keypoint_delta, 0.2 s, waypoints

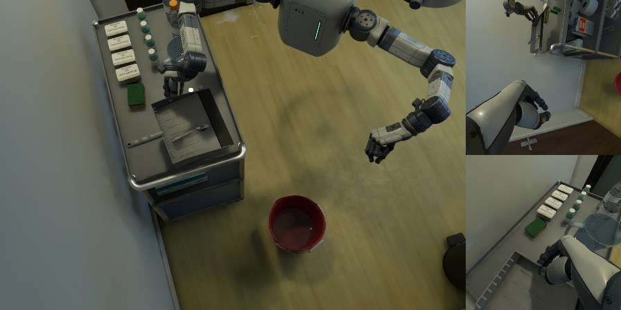R -253 1292 710, -23 83 -51, -50 35 79, 0, tips 15 39 124, 21 53 125, 5 53 125, -12 52 120, -27 49 109. L 409 1194 437, -14 78 -61, 98 2 -21, 0, tips 15 -38 124, 16 -56 125, 6 -44 74, -10 -40 66, -21 -40 59. Camera 2300, -2 93 36, 100 2 0

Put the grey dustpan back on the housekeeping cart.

R473514524490498501492498502t505531484i499490496m500487493r501496498l500500500 L500500500505499500496499502t500500500i500500500m500500500r500500499l500500500
